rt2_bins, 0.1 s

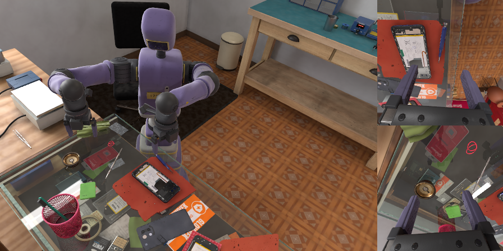R 384 -257 107, 0 0 -100, 0 100 0, 68. L 439 15 113, 0 0 -100, -60 80 0, 68. Camera 1036 -11 788, -71 11 -69, 7 99 9

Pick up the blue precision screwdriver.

0 128 128 128 128 128 128 0 127 128 123 128 128 128 150
